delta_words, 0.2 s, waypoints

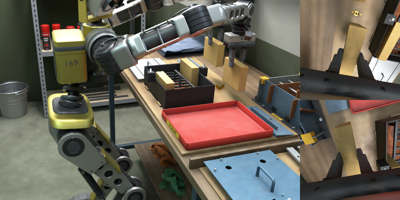R 346 441 1289, 0 100 0, -95 0 -30, 32. L 289 406 1467, 0 100 -1, -95 -1 -30, 32. Base. Camera 601, 1 43 91, 100 -2 0

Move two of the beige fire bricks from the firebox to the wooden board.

R left 2 down 31 close 31 L left 1 down 48 near 2 tipaway 0 close 31 B500500500
